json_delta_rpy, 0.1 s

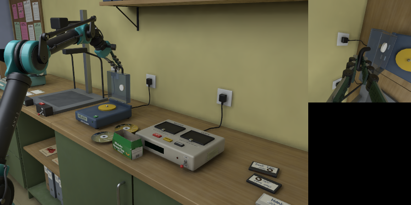R 507 833 291, 48 47 -74, -53 -52 -67, 11. Camera 675 -673 555, 2 95 -30, 100 -2 0

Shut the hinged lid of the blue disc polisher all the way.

{"arm": {"position": {"x": -4.2, "y": -4.8, "z": -0.1}, "rotation": {"roll": 0.0, "pitch": -0.2, "yaw": -0.1}, "grip": 0.07}}
